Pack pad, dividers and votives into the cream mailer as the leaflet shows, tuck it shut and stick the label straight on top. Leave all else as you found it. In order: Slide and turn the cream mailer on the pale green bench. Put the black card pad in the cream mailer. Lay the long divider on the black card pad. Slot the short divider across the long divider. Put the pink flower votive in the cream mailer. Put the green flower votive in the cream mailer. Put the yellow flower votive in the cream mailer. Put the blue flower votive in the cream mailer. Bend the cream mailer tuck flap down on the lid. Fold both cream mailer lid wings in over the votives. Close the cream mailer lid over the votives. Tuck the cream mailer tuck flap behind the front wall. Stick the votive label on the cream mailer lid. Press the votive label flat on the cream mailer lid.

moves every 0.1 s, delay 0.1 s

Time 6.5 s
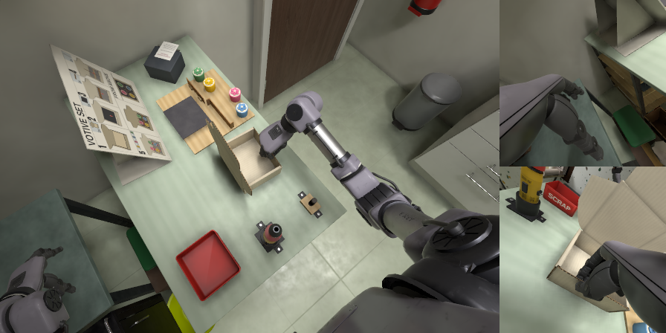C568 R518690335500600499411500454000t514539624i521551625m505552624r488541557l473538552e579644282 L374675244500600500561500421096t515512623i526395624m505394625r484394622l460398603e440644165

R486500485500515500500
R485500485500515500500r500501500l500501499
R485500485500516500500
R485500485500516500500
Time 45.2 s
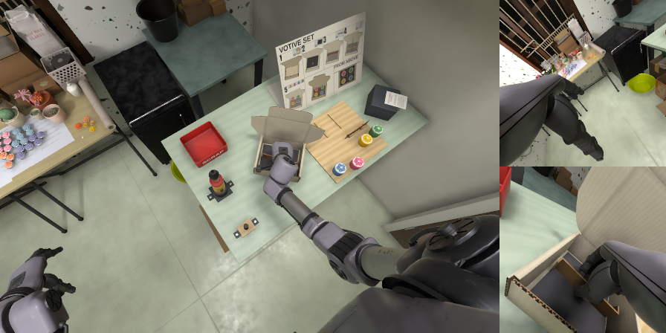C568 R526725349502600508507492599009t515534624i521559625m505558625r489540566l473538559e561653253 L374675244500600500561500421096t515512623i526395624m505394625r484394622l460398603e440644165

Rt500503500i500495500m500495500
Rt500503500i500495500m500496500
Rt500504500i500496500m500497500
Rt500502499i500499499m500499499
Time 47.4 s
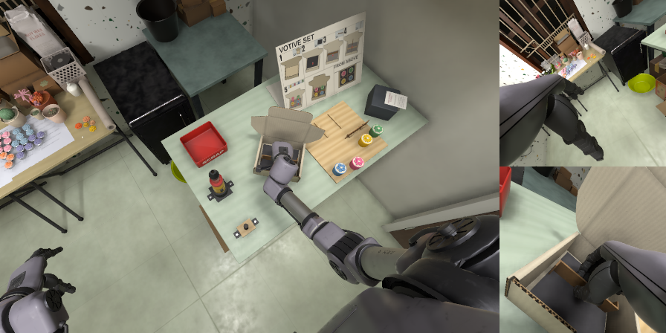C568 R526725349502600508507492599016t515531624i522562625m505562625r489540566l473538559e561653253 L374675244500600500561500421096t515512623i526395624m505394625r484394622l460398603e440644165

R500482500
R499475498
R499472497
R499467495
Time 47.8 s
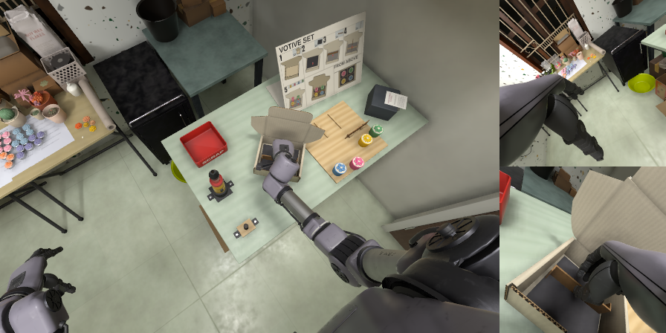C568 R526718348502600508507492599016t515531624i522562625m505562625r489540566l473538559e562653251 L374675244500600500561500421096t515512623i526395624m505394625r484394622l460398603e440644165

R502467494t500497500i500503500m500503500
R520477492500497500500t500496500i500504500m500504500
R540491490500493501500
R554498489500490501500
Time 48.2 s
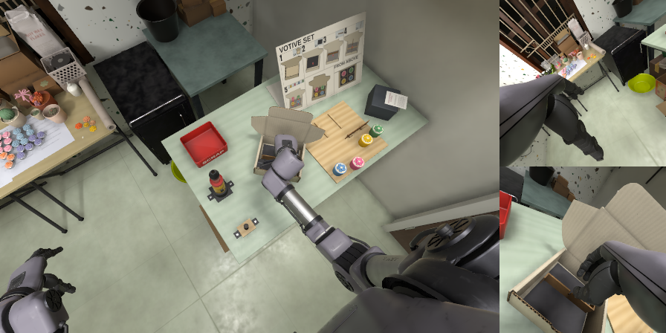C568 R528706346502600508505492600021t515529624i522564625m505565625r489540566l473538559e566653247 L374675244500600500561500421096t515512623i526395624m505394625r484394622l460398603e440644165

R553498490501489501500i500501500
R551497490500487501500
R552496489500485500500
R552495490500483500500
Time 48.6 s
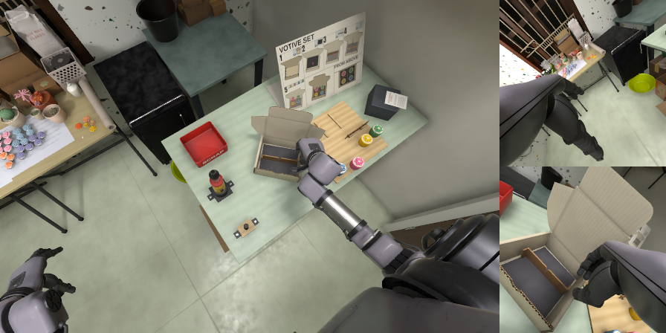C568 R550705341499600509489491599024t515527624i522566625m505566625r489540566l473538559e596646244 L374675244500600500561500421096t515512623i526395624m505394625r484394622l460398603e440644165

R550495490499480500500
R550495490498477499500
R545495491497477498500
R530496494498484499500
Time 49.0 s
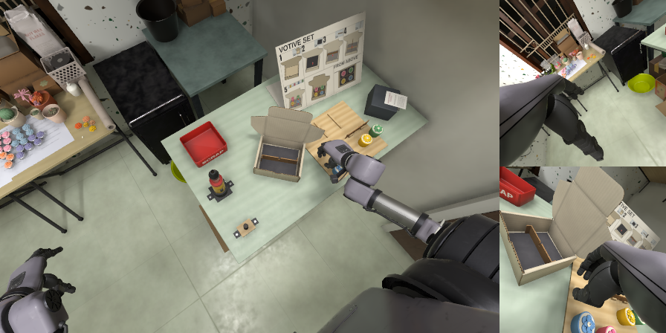C568 R571703337498600507462492592024t515527624i522566625m505566625r489540566l473538559e626625251 L374675244500600500561500420096t515512623i526395624m505394625r484394622l460398603e440644165

R512498498499493500500
hold
hold
hold
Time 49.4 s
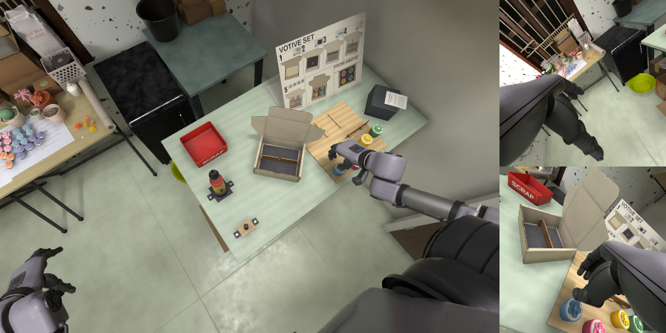C568 R579702335498600505448495585024t515527624i522566625m505566625r489540566l473538559e635613258 L374675244500600500561500421096t515512623i526395624m505394625r484394622l460398603e440644165

B500499501
R500500500 B498491505
B495477513
B492466519
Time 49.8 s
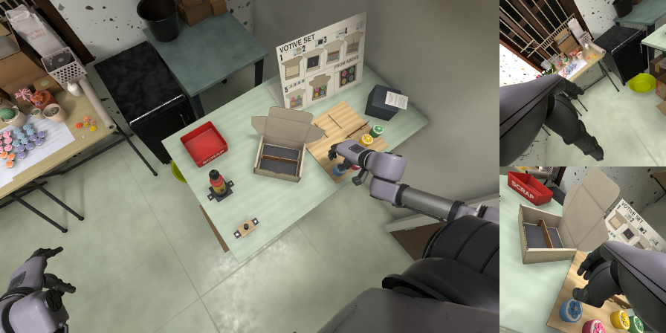C568 R579702335498600505449495586024t515527624i522566625m505566625r489540566l473538559e636613258 L374675244500600500561500421096t515512623i526395624m505394625r484394622l460398603e441644165

B492465519
B494477512
hold
hold
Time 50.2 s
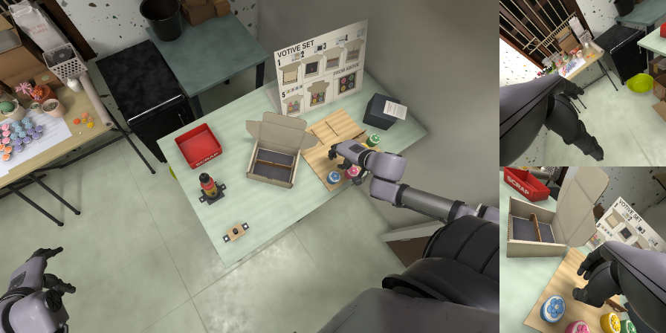C568 R580702336498600505449495586024t515527624i522566625m505566625r489540566l473538559e635613258 L374676244500600500561500421096t515512623i526395624m505394625r484394622l460398603e440644164

hold
hold
hold
hold
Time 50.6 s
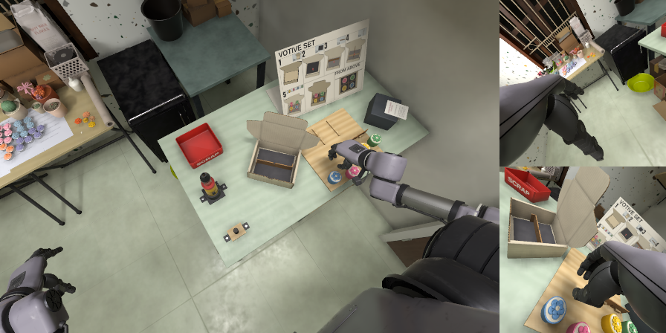C568 R579702336498600505449495586024t515527624i522566625m505566625r489540566l473538559e635613258 L374675244500600500561500421096t515512623i526395624m505394625r484394622l460398603e440644165

R511505515499495499500
R523510531499490499500
R530511542499491499500
R531511542499495499500
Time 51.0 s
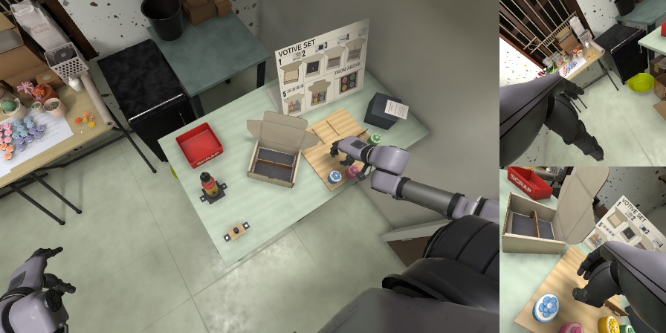C568 R584704341498600504443496582024t515527624i522566625m505566625r489540566l473538559e635612263 L374675244500600500561500421096t515512623i526395624m505394625r484394622l460398603e440644165

R533511540499497499500
R534510539
R536508539500499500500
R535506535501498501500
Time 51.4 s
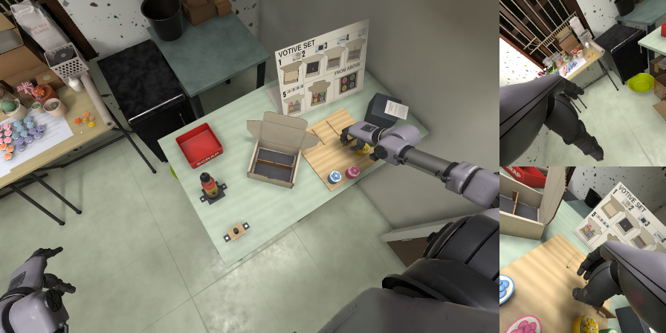C568 R596708356499600503438497579024t515527624i522566625m505566625r489540566l473538559e631612276 L374675244500600500561500421096t515512623i526395624m505394625r484394622l460398603e440644165

R525503526501497502500
R512501513501498501500
R504501503
R501501499
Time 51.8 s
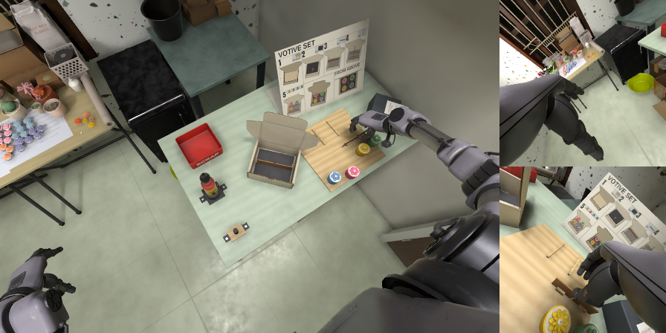C568 R607710370496600504436495577024t515527624i522566625m505566625r489540566l473538559e624614286 L374675244500600500561500421096t515512623i526395624m505394625r484394622l460398603e440644165

hold
hold
R501511500
R501521501
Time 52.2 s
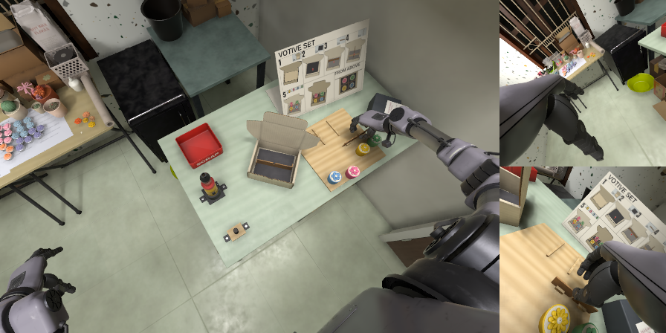C568 R608710370497600504436495577024t515527624i522566625m505566625r489540566l473538559e624614286 L374675244500600500561500421096t515512623i526395624m505394625r484394622l460398603e440644165

R499525501
R499522501
R500520500
R500518500
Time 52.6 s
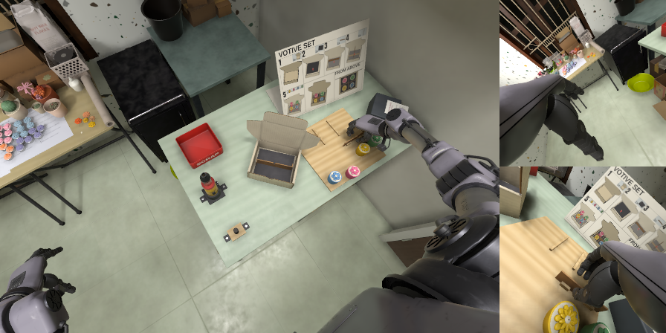C568 R608719370497600504436495577024t515527624i522566625m505566625r489540566l473538559e615622289 L374675244500600500561500421096t515512623i526395624m505394625r484394622l460398603e440644165

R499511500
R500504500
hold
Rt500501500i500499500
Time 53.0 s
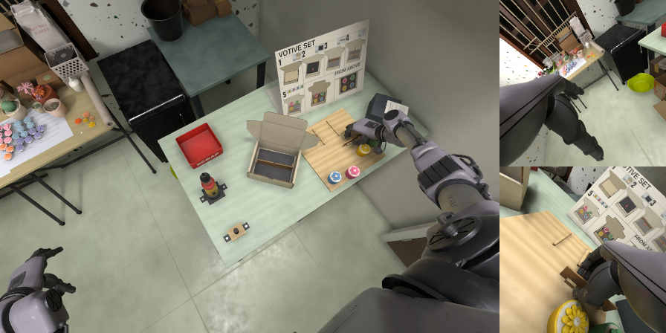C568 R607724370497600504436495577024t515527624i522566625m505566625r489540566l473538559e609625292 L374675244500600500561500421096t515512623i526395624m505394625r484394622l460398603e440644165

Rt500504500i500496500m500496500
hold
Rt500504500i500496500
Rt500503500i500496500m500496500
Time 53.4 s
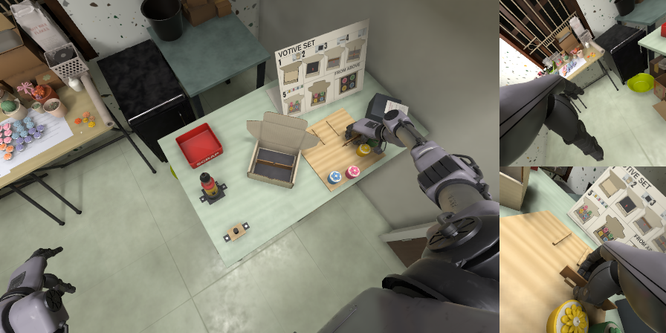C568 R608724370497600504436495577018t515530624i522563625m505563625r489540566l473538559e609625292 L374675244500600500561500421096t515512623i526395624m505394625r484394622l460398603e440644165

Rt500503500i500496500
Rt500503500i500495500m500496500
Rt500503500i500495500m500496500
Rt500503500i500495500m500496500
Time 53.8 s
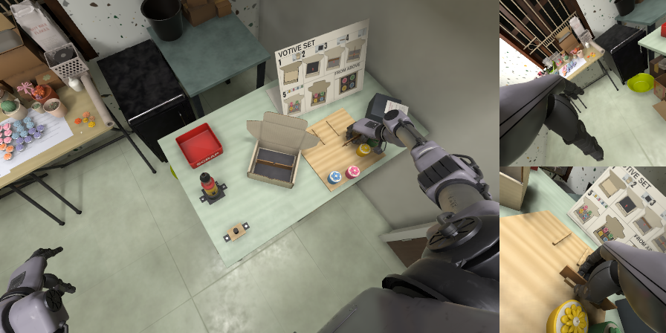C568 R608724370497600504436495577010t515534624i521559625m505559625r489540566l473538559e609625292 L374675244500600500561500421096t515512623i526395624m505394625r484394622l460398603e440644165

Rt500503501i500495500m500496501
Rt500503501i500495500m500496501
Rt500504500i500499500m500495500
Rt500504499i500497499m500499499
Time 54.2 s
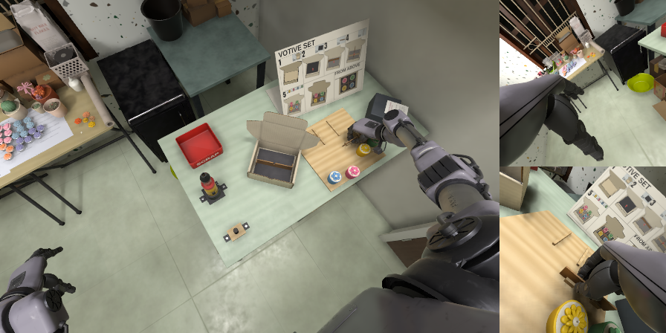C568 R608724370497600504436495577002t515537625i521554626m505554626r489540566l473538559e609625292 L374675244500600500561500421096t515512623i526395624m505394625r484394622l460398603e440644165

Rt501510496i500494497m500497497r500500498l500500499
Rt502516494i499490496m500495496r500500497l500500497
Rt502517494i499490496m500493497r500500497
R500499500t502516494i499489496r500500497l500500498
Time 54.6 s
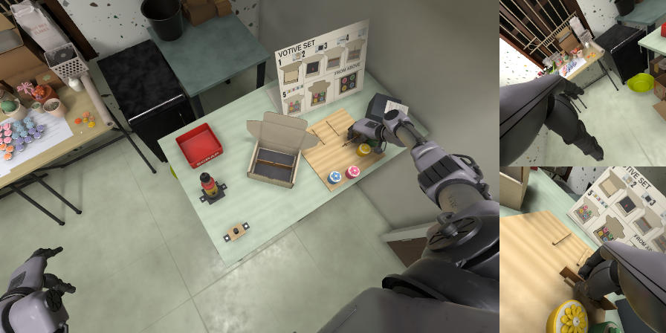C568 R608724370497600504436495577000t515539624i521553625m505552624r489540564l473538558e609625292 L374675244500600500561500421096t515512623i526395624m505394625r484394622l460398603e440644165

R500493500r500500497l500500498
R501486500r500500497l500500498
R501479500r500500497l500500498
R500473500
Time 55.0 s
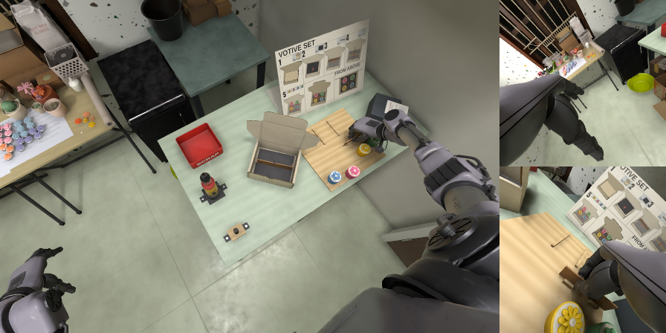C568 R608721370497600504436495577000t515539624i521553626m505552625r489540561l473538555e613623290 L374675244500600500561500421096t515512623i526395624m505394625r484394622l460398603e440644165

R500468500r500501497l500501498
R500468499
R499478499
R499491499m500494497r500501499l500501499
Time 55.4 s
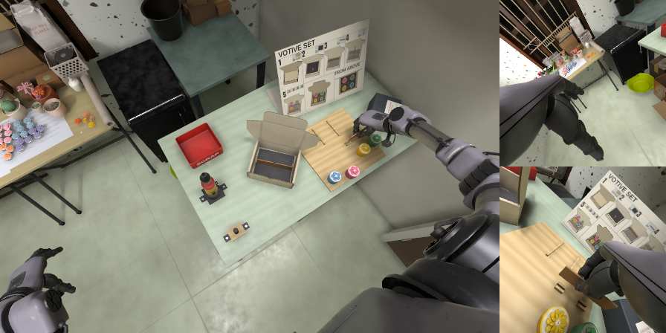C568 R608709370498600504436495577000t515539624i521553626m505552625r488541557l473538553e625613286 L374675244500600500561500421096t515512623i526395624m505394625r484394622l460398603e440644165

hold
hold
Rr500501499l500501499
hold
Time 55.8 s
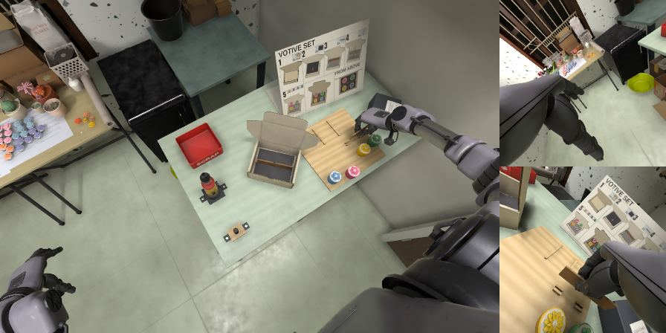C568 R608706370497600504436495577000t515539624i521553626m505552625r488542556l472539552e627610286 L374675244500600500561500421096t515512623i526395624m505394625r484394622l460398603e440644165

R496500498
R481498483499496498500
R465496467498492497500
R455495458498491499500
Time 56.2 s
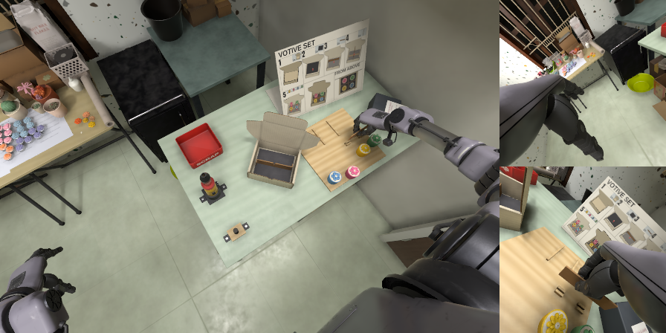C568 R605706367498600503435496576000t515539624i521553626m505552625r488543555l472540551e628609284 L374675244500600500561500421096t515512623i526395624m505394625r484394622l460398603e440644165

R453493458498491502500
R454492458498491504500
R455492456498491504500
R457492455497492504500
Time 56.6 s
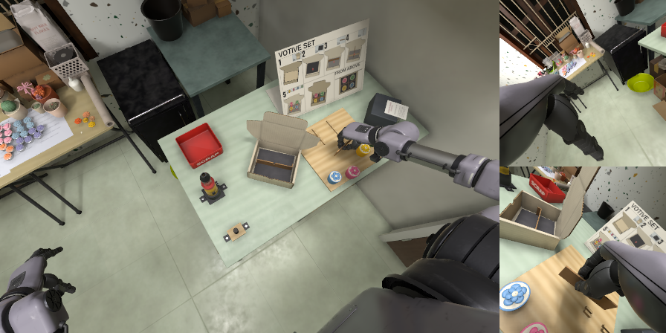C568 R586703350497600500425498566000t515539624i521553626m505552625r488543555l472540551e634605277 L374675244500600500561500421096t515512623i526395624m505394625r484394622l460398603e440644165

R457492455497493504500
R454493458499492503500
R451497464500491502500
R446503478500488500500
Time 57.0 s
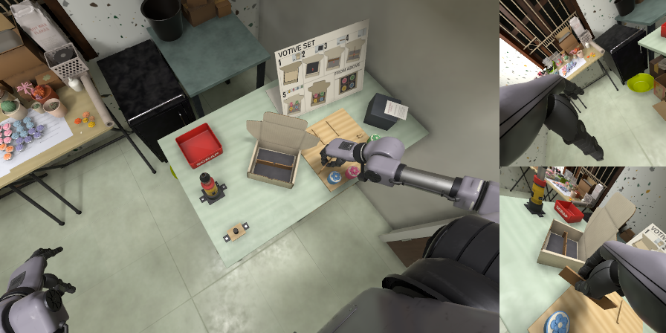C568 R567700331493600497418496558000t515539624i521553626m505552625r488543555l472540551e635609267 L374675244500600500561500421096t515512623i526395624m505394625r484394622l460398603e440644165

R440508491501484499500
R435509503501480500500
R438507510501479500500
R441507519502481500500
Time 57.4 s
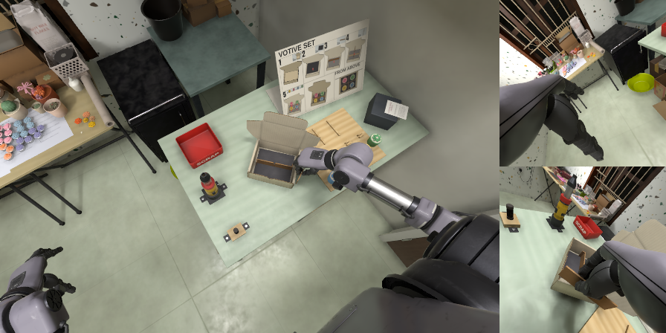C568 R544703325494600497408496539000t515539624i521553626m505552625r488543555l472540551e617633258 L374675244500600500561500421096t515512623i526395624m505394625r484394622l460398603e440644165

R448508522502485499500
R467506515501491499500m500495498
R487502506
R499501501500499500500
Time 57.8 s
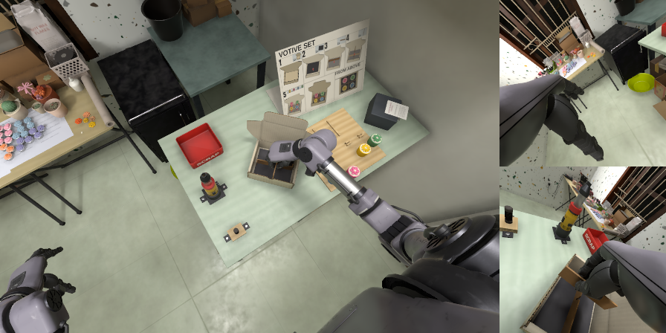C568 R523706333495600499402495518000t515539624i521553626m505552625r488543555l472540551e591647263 L374675244499600500561500421096t515512623i526395624m505394625r484394622l460398603e441645165

hold
hold
hold
R502505506502502501500
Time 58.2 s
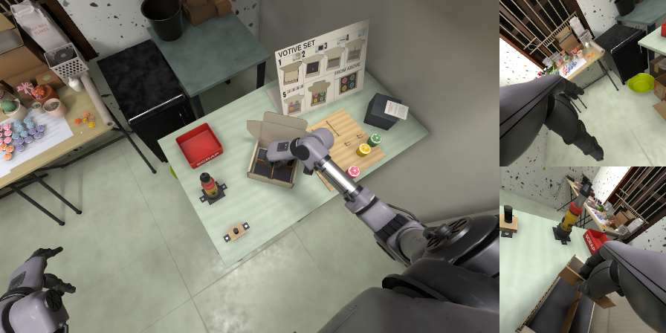C568 R522706333495600499402495517000t515540624i521553626m505552625r488543555l472540551e590647264 L374675244500600500561500421096t515512623i526395624m505394625r484394622l460398603e440644165

R503510511504503502500
R502516510504503502500
R501520505
R500520501
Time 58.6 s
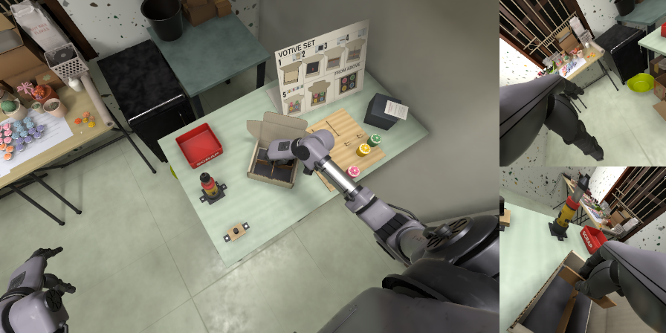C568 R523709336493600503402493519000t515540624i521553626m505552625r488543555l472540551e589647264 L374675244500600500561500421096t515512623i526395624m505394625r484394622l460398603e440644165

R501516501
R500512500
R500511500
R500511500
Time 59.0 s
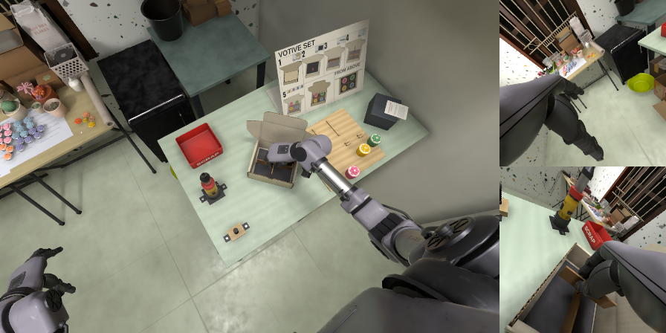C568 R523716337493600503402492520000t515540624i521553626m505552625r488543555l472540551e586648264 L374675244500600500561500421096t515512623i526395624m505394625r484394622l460398603e440644165

R500511500
R500511500
R500511500
R500511500
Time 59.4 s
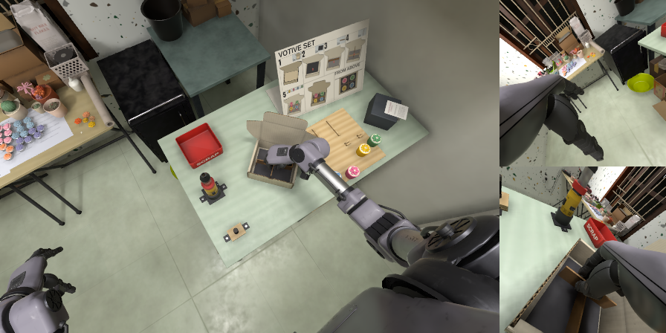C568 R523721337493600503402492520000t515540624i521553626m505552625r488543555l472540551e584648265 L374675244500600500561500421096t515512623i526395624m505394625r484394622l460398603e440644165

R500510500t501512496i499492497m500496498
Rt500504499i500497499m500499499
R500502500t500499500i500501500m500501500
hold
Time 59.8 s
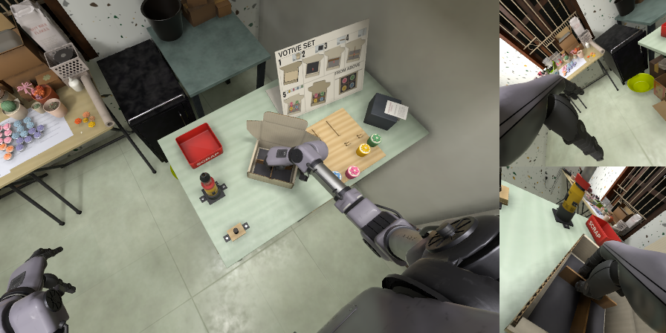C568 R523725337493600503402492520000t515539624i521553626m505553625r488543555l472540551e582649265 L374675244500600500561500421096t515512623i526395624m505394625r484394622l460398603e440644165

Rt500499500i500501500m500501500
Ri500501500m500501500
Rt500497500i500503500m500503500
Rt501493500i501507500m500507500r500499503l500499502
